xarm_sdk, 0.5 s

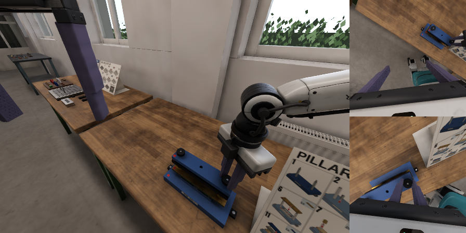R 371 -166 159, 0 0 -100, -97 -26 0, 29. L 328 178 429, 0 0 -100, 0 -100 0, 128. Base. Camera 159 -2 527, 84 -2 -55, -2 -100 0
right.set_servo_cartesian([370.6, -166.2, 159.4, -179.8, 0.0, -75.1])
right.set_gripper_position(193)
left.set_servo_cartesian([327.6, 178.2, 429.0, 180.0, 0.0, 0.0])
left.set_gripper_position(850)
base.move(0.0, 0.0, 0.0)

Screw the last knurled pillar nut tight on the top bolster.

right.set_servo_cartesian([370.1, -166.2, 159.4, -180.0, 0.0, -79.2])
right.set_gripper_position(272)
base.move(-0.3, 0.0, 0.0)
